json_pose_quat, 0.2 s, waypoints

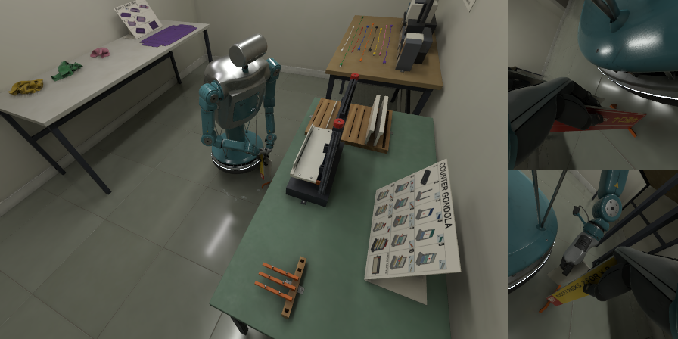R 335 0 332, 4 2 -100, -1 100 2, 0, tips 16 38 124, 25 53 125, 5 52 125. L 295 83 205, 26 6 -96, -7 100 4, 0, tips 15 -39 124, 25 -53 125, 7 -54 125. Base. Camera 1317 -773 1600, -55 39 -74, 62 78 -5
{"right": {"position": [0.335, 0.000, 0.332], "rotation": [0.021, -0.004, 1.000, 0.012], "gripper": 0.000, "thumb": [0.016, 0.038, 0.124], "index": [0.025, 0.053, 0.125], "middle": [0.005, 0.052, 0.125]}, "left": {"position": [0.295, 0.083, 0.205], "rotation": [0.133, -0.033, 0.990, 0.025], "gripper": 0.000, "thumb": [0.015, -0.039, 0.124], "index": [0.025, -0.053, 0.125], "middle": [0.007, -0.054, 0.125]}, "base": [0.000, 0.000, 0.000]}

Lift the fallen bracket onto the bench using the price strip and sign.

{"right": {"position": [0.335, 0.001, 0.334], "thumb": [0.017, 0.055, 0.117], "index": [0.023, 0.046, 0.123], "middle": [0.006, 0.045, 0.121]}, "left": {"position": [0.296, 0.085, 0.179], "rotation": [0.149, -0.039, 0.988, 0.016], "thumb": [0.019, -0.058, 0.116], "index": [0.022, -0.043, 0.122], "middle": [0.006, -0.047, 0.122]}}
